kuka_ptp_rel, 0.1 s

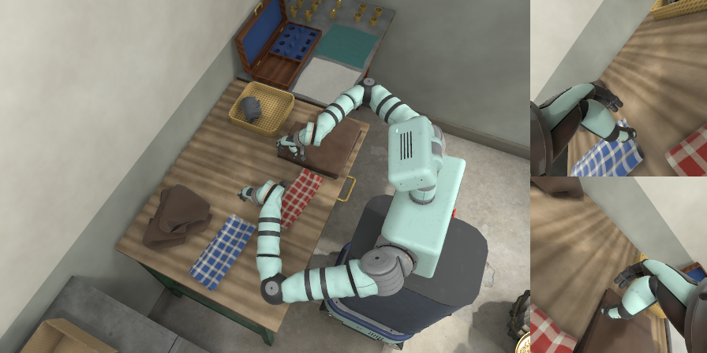R joints 80 55 -64 114 80 -104 114, 548 -131 904, 1 0 -100, 99 -11 1, 44, tips 13 11 104, 18 68 105, 4 67 105. L joints 71 48 -50 106 76 -100 90, 576 115 904, 1 0 -100, -99 12 -1, 43, tips 13 -12 105, 18 -67 105, 3 -68 105. Torso joints 185. Base. Camera 199 619 2148, 26 -43 -86, -89 -45 -5

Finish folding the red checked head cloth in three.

R: PTP_REL {A1 -0.11, A2 0.45, A3 -0.56, A4 2.63, A5 0.42, A6 -1.43, A7 2.72}
R: GRIP(44.3)
L: PTP_REL {A1 -0.75, A2 1.09, A3 -0.19, A4 2.94, A5 0.31, A6 -1.03, A7 2.13}
L: GRIP(43.8)
